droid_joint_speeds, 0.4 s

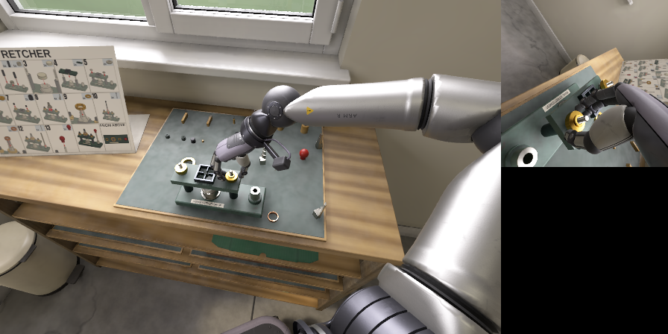R joints 142 54 37 117 134 40 143, 435 -98 924, 0 -1 -100, 34 94 -1, 26, tips 13 20 104, 20 60 106, 6 59 106, -8 36 47. Torso joints 682. Base. Head -20 51. Camera 122 -28 1349, 59 -21 -78, -34 -94 0

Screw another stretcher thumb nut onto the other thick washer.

[-0.71, -0.34, 0.64, -0.77, 0.49, 1.21, -1.81, 0.57, 0.000, -0.004, 0.000, 0.000, 0.004, -0.001, 0.000, 0.009, -0.002, 0.000, -0.005, 0.014, 0.000, 0.000, 0.000, 0.000, 0.00, 0.00]
